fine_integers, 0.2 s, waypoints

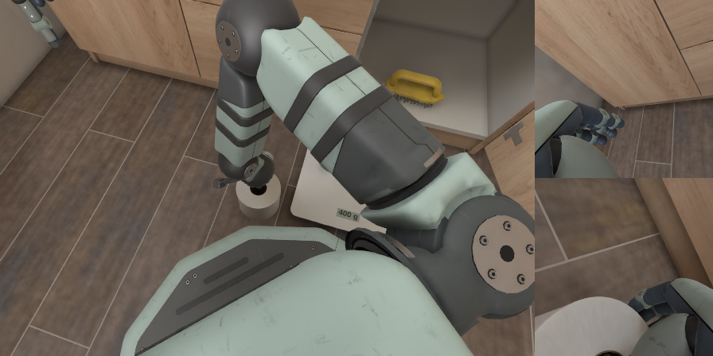R 399 -164 73, -17 1 -99, 85 -50 -15, 29, tips 13 19 104, 18 61 105, 3 60 105, -11 56 102. L 524 52 523, -8 -16 -98, -100 3 8, 81, tips 13 10 103, 18 -89 104, 3 -89 105, -11 -90 102. Camera 106 -29 764, 37 -20 -91, -47 -88 0
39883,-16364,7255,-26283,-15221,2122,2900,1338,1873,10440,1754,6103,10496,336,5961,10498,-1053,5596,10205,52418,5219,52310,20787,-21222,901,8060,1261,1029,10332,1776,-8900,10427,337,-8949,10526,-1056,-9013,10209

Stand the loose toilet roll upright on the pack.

39919,-16349,7249,-26373,-15082,2023,1320,1304,2903,10210,1753,5525,10396,342,5377,10400,-1053,5396,10205,52418,5157,52326,20848,-21244,798,8060,1260,1028,10332,1776,-8900,10427,337,-8949,10526,-1057,-9013,10209
